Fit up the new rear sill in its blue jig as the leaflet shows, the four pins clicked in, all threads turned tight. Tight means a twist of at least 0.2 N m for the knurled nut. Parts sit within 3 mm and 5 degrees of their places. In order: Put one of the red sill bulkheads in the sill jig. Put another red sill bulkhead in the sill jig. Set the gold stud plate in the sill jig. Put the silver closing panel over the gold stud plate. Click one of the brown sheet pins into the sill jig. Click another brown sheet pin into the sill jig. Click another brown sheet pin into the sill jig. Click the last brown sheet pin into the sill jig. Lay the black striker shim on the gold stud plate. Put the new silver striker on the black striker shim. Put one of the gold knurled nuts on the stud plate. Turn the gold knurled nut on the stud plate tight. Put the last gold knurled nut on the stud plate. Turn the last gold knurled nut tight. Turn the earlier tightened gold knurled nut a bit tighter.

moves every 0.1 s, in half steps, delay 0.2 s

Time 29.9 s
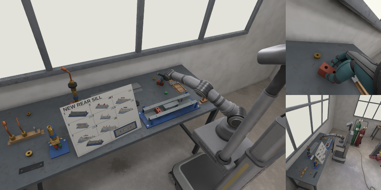C542 R556731545466593515538500592019t513522604i520554605m506554605e603666449

hold
hold
R503476499
R504452497500498500500
R511432487500492500500
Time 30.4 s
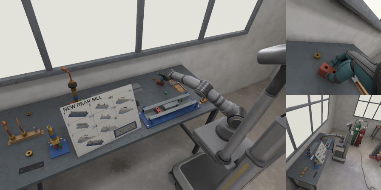C542 R556731545466593515538500592019t513522604i520554606m505554605e603666449

R520426479499484502500
R528436467499472502500
R535448462500460500500
R539458453500452500500
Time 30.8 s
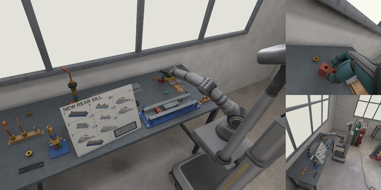C542 R558722543465593513534500594019t513522604i520554606m505554605e606660447

R544462448500450500500
R545464442500448500500
R545466437500448500500
R544470435500448500500
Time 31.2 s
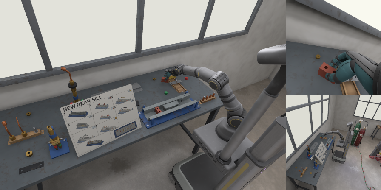C542 R564715536463593504510500600019t513522604i520554606m505554605e617647444

R541474436500448500500
R533480447500448500500
R525488459500448500500
R519492467500448500500
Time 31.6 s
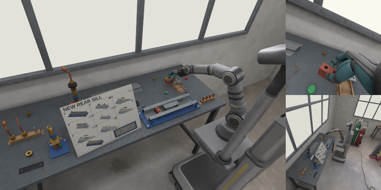C542 R570711525463593493481499598019t513522604i520554606m505554605e634637443

R518494469500448500500
R518494469499448502500
R517496466499448502500
R517498466499448502500
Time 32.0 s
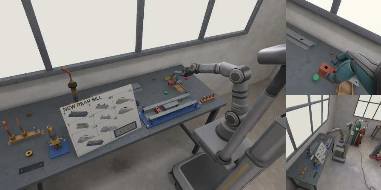C542 R574709519467593484455499589019t513522604i520554606m505554605e643635445

R516500463500448500500
R517500462500448500500
R517500462500448500500
R517500462500448500500
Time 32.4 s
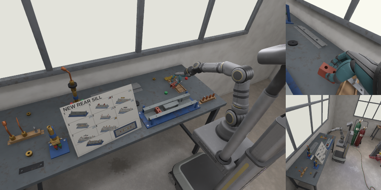C542 R577709513472593475431499573019t513522604i520554606m505554605e647635446

R517500462500448500500
R518500460500448500500
R518500460500448500500
R518500460500448500500
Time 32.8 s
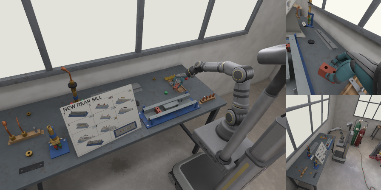C542 R579709506480593468414499550019t513522604i520554606m505554605e648635448

R518500460500448500500
R518502460498450499500
R518502460498450499500
R516502459498450499500
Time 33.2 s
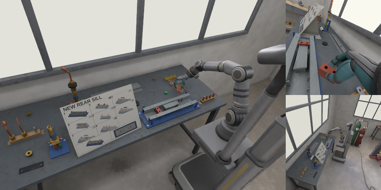C542 R582709499490593465403499524019t513522604i520554606m505554605e649636450

R516500459500448500500
R516500459500448500500
R516500459500448500500
R516500459500448500500
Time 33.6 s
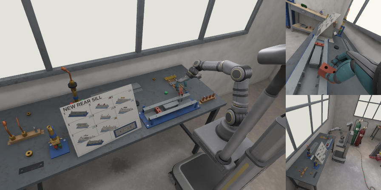C542 R585710493501593463400499496019t513522604i520554606m505554605e649637452

R515500461500450500500
R515504465500454500500
R513510470498460499500t501517495i498490497
R509520478498474499500
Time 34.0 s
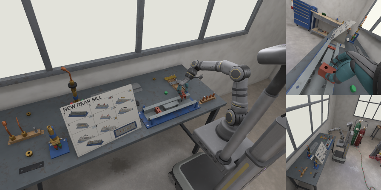C542 R588710486511593465405499468019t513522604i520554606m505554605e648638454

R504528487
R504524493
R503514499500498500500
R502504501
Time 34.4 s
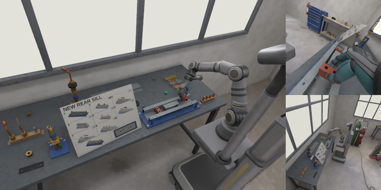C542 R590713483516593466411499455019t512522604i520553606m505554605e647639455

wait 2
R500500500
R500502500496502498500
R497506501495502497500
R497510501
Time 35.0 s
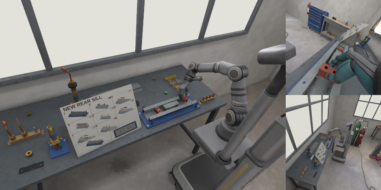C542 R590715482516593467411499454019t512522604i520553606m505554605e647640456

R497512501
R500514500
R500514500
R502514501
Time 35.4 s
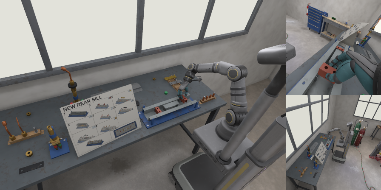C542 R589716482517592464411499455019t512522604i520553606m505554605e646641457

R502514501
R502514501
R500514500
R500514500
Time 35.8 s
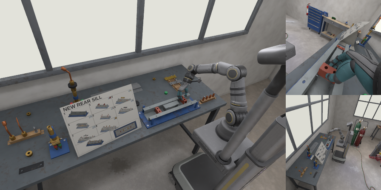C542 R589718482517592464411499455019t512522604i520553606m505554605e646641458

R500514500
R500514500
R499516502
R499516502
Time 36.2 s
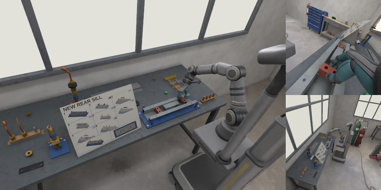C542 R590721482517592464411499455019t512522604i520553606m505554605e646642459

R500514500
R500512500
R500508500
R500508500
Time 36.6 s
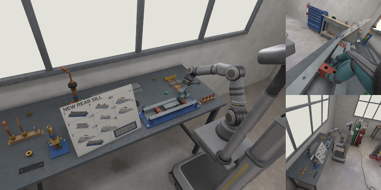C542 R589723482517592464411499455019t512522604i520553606m505553605e646643460

R500506500
R500506500
R500506500
hold
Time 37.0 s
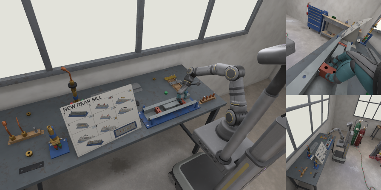C542 R590725482517592464411499455019t512522604i520553606m505553605e646643461

R500504500
hold
R500502500
hold
